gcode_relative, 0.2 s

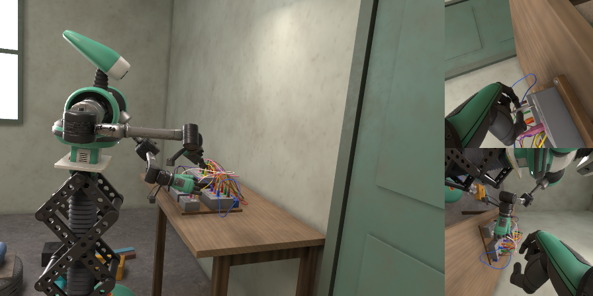R 437 -347 260, 61 40 -68, -46 88 11, 10, tips 17 30 106, 17 65 108, 6 43 74, -10 40 66, -21 39 60. L 464 -117 91, 66 65 -38, -71 70 -4, 1, tips 19 -35 106, 20 -56 107, 6 -45 63, -10 -43 55, -22 -42 51. Base. Camera 263 -1630 545, 19 97 -16, 98 -18 9

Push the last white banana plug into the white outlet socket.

T1 G91 G1 X0.0 Y0.0 Z0.0 A0.0 B0.0 C0.0 S10.1
T2 G91 G1 X0.4 Y0.2 Z-0.1 A0.0 B0.0 C0.0 S0.3
